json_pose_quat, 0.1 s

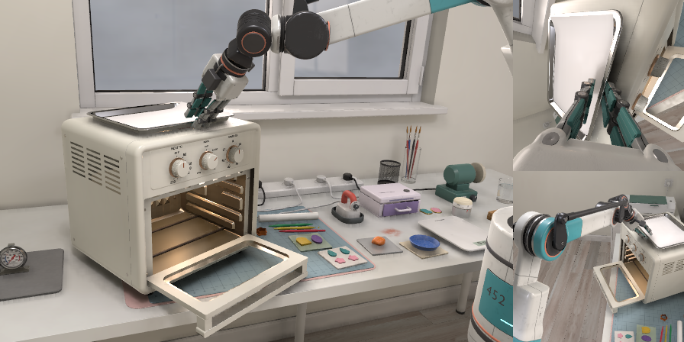R 755 -396 403, 30 -57 -76, -35 68 -65, 22. Camera 1011 652 614, -34 -89 -30, -94 35 4
{"arm": {"position": [0.755, -0.396, 0.403], "rotation": [0.082, -0.224, 0.912, -0.334], "gripper": 0.022}}

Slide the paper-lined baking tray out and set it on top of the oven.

{"arm": {"position": [0.754, -0.393, 0.408], "rotation": [0.082, -0.224, 0.912, -0.333], "gripper": 0.026}}
